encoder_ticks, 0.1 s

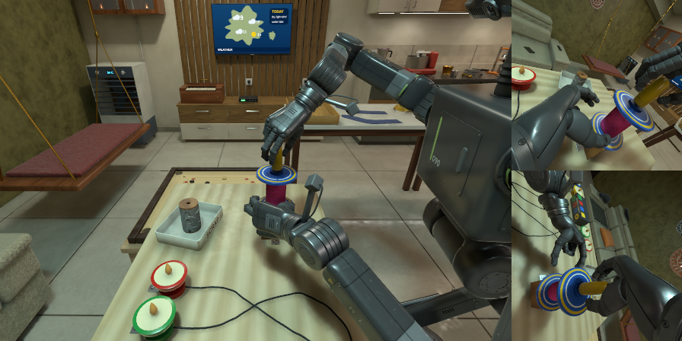R joints 121 35 -104 118 -106 57 -147, 459 -41 251, 28 -17 -94, 59 81 3, 43, tips 15 18 124, 23 76 125, 7 76 126, -10 40 66, -21 39 59. L joints 27 37 -31 118 58 -42 66, 462 33 151, -2 -93 -37, -100 2 0, 68, tips 15 -6 125, 23 -89 126, 6 -89 125, -10 -40 66, -22 -39 60. Torso joints 266. Base. Camera 422 574 537, 13 -87 -47, -99 -15 0
3430,2443,868,3392,845,2691,375,43,15,18,124,23,76,125,7,76,126,-10,40,66,-21,39,59,2354,2464,1695,3391,2708,1575,2798,68,15,-6,125,23,-89,126,6,-89,125,-10,-40,66,-22,-39,60,266,0,0,2048

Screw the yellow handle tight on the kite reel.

3399,2470,895,3331,988,2661,283,42,15,18,124,23,76,125,7,76,126,-10,40,66,-21,40,60,2361,2397,1669,3386,2622,1550,2835,70,15,-5,125,24,-89,126,7,-89,125,-11,-40,66,-20,-39,60,266,0,0,2048
